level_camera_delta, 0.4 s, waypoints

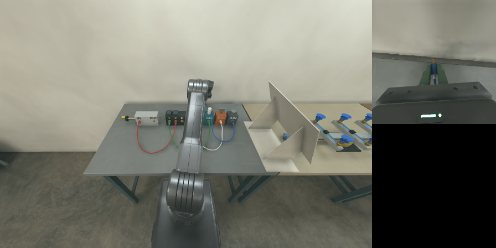R 151 661 965, -8 90 42, 99 1 17, 15. Base. Head 0 45. Camera 708, 0 71 71, 100 0 0

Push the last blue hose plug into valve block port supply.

R526390377507506511485 B500500500
